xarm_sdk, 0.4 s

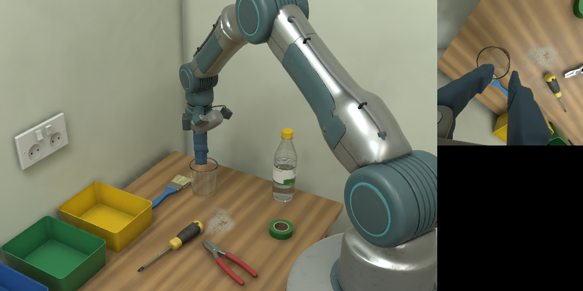R 677 172 137, 5 -2 -100, -97 25 -5, 32. Camera -552 428 900, 84 -21 -50, -24 -97 0
arm.set_servo_cartesian([677.4, 172.1, 137.4, -176.9, -0.3, -104.5])
arm.set_gripper_position(300)

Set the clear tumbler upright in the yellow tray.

arm.set_servo_cartesian([675.5, 169.5, 91.0, -177.3, 0.0, -104.5])
